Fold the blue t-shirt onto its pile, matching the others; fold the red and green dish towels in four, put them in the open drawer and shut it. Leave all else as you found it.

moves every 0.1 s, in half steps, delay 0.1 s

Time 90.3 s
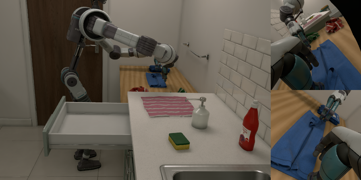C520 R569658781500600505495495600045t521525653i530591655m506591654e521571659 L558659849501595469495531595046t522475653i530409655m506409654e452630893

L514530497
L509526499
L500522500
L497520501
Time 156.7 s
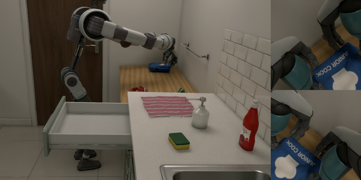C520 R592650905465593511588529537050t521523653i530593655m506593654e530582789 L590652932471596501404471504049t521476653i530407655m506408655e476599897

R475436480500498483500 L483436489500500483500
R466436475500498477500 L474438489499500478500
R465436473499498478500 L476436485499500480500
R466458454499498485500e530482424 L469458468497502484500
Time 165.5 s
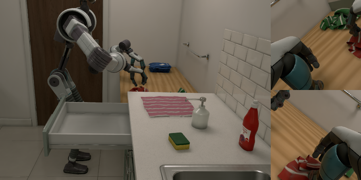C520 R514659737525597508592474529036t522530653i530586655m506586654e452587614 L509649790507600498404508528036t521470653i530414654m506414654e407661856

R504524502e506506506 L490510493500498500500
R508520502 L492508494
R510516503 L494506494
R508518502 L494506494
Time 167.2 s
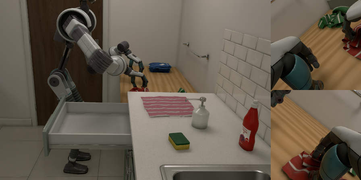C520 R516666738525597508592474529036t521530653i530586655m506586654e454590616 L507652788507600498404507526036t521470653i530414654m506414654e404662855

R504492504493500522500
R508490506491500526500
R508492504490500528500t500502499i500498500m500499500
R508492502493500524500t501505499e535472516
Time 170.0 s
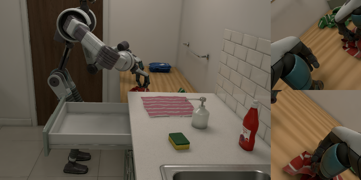C520 R520666740504600501595496530000t522552651i530570653m506572653e464585621 L507652788507600498404507526036t521470653i530414654m506414654e404662855

Rm500498500
hold
Rt500505499i499495499
hold
Rm500499499
Rt500506498i500494498m500498499
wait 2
R504492500
R506484500
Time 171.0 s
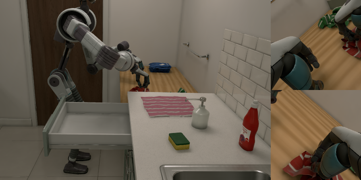C520 R520666740503600501595496530000t522552652i530570654m506570653e464585621 L507652788507600498404507526036t521470653i530414654m506414654e404662855

R506480502
R506480502
R508480502
R508480502
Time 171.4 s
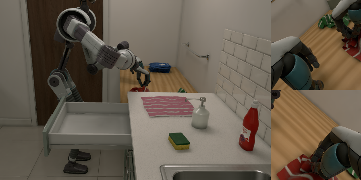C520 R521661740504600501595496530000t522552652i530570654m506569653e464583621 L507652788507600498404507526036t521470653i530414654m506414654e404662855

R514482505500502500500e514488507
R520484509500504500500
R526484509500504500500
R526484509498504500500
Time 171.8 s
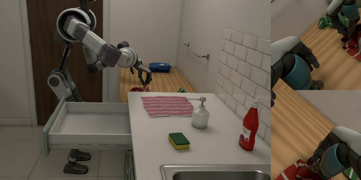C520 R524658741504600502596496529000t522552652i530570654m506569653e467581622 L506652788507600498404507526036t521470653i530414654m506414654e404662855

R526484509498506500500
R522486509
R514490505500502500500
hold
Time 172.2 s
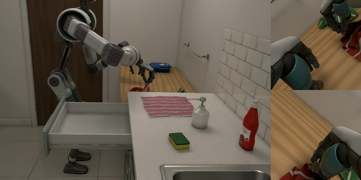C520 R529655743503600500597496526000t522552652i530570654m506569653e470581625 L507652788507600498404507526036t521470653i530414654m506414654e404662855

hold
hold
R514500503500504500500 L499504486t500498500
R528498508500506502500 L497508474500500502500t500495500i500503500m500502500
R534498510500506502500e523496519 L496510466t500499500i499500500m500501500
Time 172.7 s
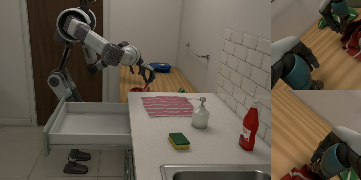C520 R531654743504600501597496525000t522552652i530570654m506569653e471581626 L506652787507600498404507526036t521470653i530414654m506414654e404662854

R534498510500508502500 L496508466t500501500i500500501
R532496508500508502500 L496508468i500499500
R532494510500508502500 L496508468500500502500
R532496510500506502500 L496508468
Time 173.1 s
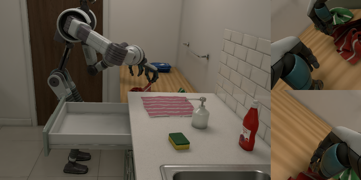C520 R538654745502600500598498519000t522552652i530570654m506569653e476581630 L506654780506600498404506526034t521469653i530415655m506415654e405664849

R532498510500506502500 L496510466
R528498510498506502500 L498510466
R524502509498506504500e519496521 L500512462500498500500
R521502511500506504500e519494521 L504510460
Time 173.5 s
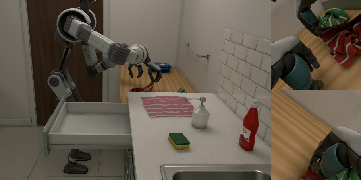C520 R544653747499600500599501515000t522552652i530570654m506569653e479581634 L505656773505600499404505526034t521469653i530415654m506415654e406665844

R522500509500506504500 L504512460500498502500
R522502509500506504500 L502514460500496502500e521500487
R523502511500506504500 L502510460e532494504
R521502511500506504500 L504510462500498500500e528494500
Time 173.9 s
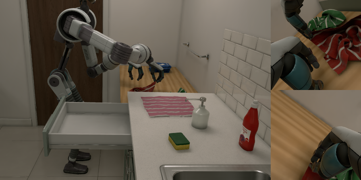C520 R548654749496600500599504511000t522552652i530570654m506569653e483581639 L505659764504600499403504524034t521469653i530415654m506415654e408666838

R521502511500506504500 L504512462500498502500e528494498
R522502509500506504500 L502510460500498502500e534490502
R520504509500504504500 L502512462500498502500e526494495
R512502507500502502500 L501506476
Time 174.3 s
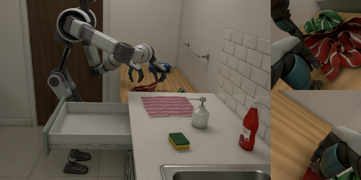C520 R553654751492600500600508506000t522552652i530570654m506569653e487581643 L506661756503600500403503522034t521469653i530415654m506415654e415664838

hold
R500498498
hold
R500500500
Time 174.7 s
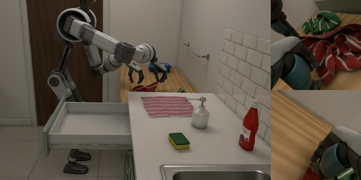C520 R554654752491600500600509505000t522552652i530570654m506569653e488581645 L506662753503600499402503522034t521469653i530415654m506415654e417664837

hold
hold
hold
L500500500
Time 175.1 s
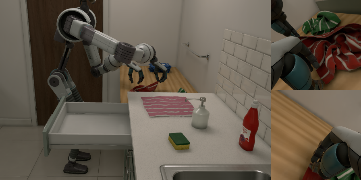C520 R554654752492600500600508505000t522552652i530570654m506569653e487581645 L506662753503600499402503522034t521469653i530415654m506415654e417664837

L502502498500498500500t500499500i500501500m500502500
L506508496500492500500m500501500e506500498
L510516495500486500500t501494499i500503499m500502499e512498499
L514518493500484500500t500501500i500499500m499500500e516496497
L517518491500482500500t500496500i500502500m500502500e516496493
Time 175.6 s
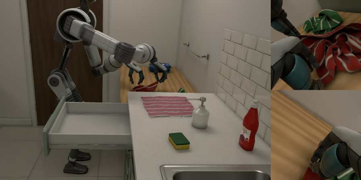C520 R554654752492600500600508505000t522552652i530570654m506569653e488581645 L507664752503600499401503516031t521467653i530416654m506416654e418664837

L517518491500482500500t500492498i500505499m500503499
L514520493500484500500t501487497i500508498m501504499
L508518494t500502501i500498501m500499501
L502518496500496500500t499508502i500496501
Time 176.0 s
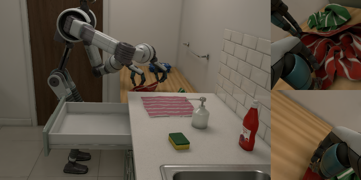C520 R554654752492600500600508505000t522552652i530570654m506569653e488581645 L511668750503600500400503504019t522459651i530421653m506419653e420664834

L500518500
L500518500500500500500m500499500
L500518500
L500518498
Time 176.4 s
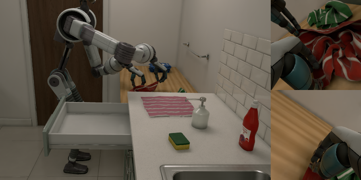C520 R554654752492600500600508505000t522552652i530570654m506569653e488581645 L511671750503600500400503502029t521467653i530417654m506417655e418665833

L500518498
L500516498
hold
Lt501500500
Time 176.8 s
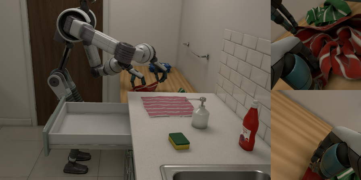C520 R554654752492600500600508505000t522552652i530570654m506569653e488581645 L511675750503600500400503502030t521467653i530417654m506417655e417665833

hold
hold
L502506500t501499501i500502501m500502500
L504506500t501497500i500501500
L506508500t502492498i500504499m500503499
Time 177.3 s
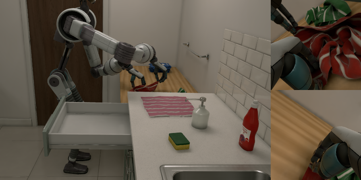C520 R554654752492600500600508505000t522552652i530570654m506569653e487581645 L511675750502600500400502502030t520467653i530417654m506417655e417665833

L506508500t502486497i500507498m500505499
L506508500
Lt501493499m500503499
L504504500t500497500i500502500m500502500
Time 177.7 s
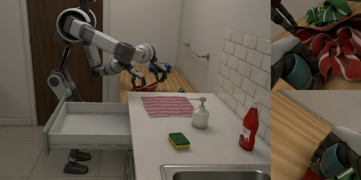C520 R554654752492600500600508505000t522552652i530570654m506569653e488581645 L512675750502600500400502502013t522456651i530424653m506422654e417665833

L504504500t500498500i500502500
L506504500t500497500i500502500m500502500
Li500503500m500503500
L506504500t500497500
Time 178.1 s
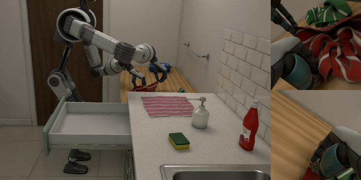C520 R554654752492600500600508505000t522552652i530570654m506569653e488581645 L513675750502600500400502502007t522453651i530426653m506424654e418665833

Lt500497500i500503500m500503500e508496506
L504504500t500497499e513494515
L504504502t500497499i500503499m500503499e515492519
Lt500497499e511496513
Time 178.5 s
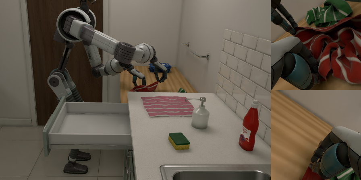C520 R554654752492600500600508505000t522552652i530570654m506569653e487581645 L514675749503600500400503502001t522450651i530429653m506428653e419664834

hold
Lm500501500
hold
hold
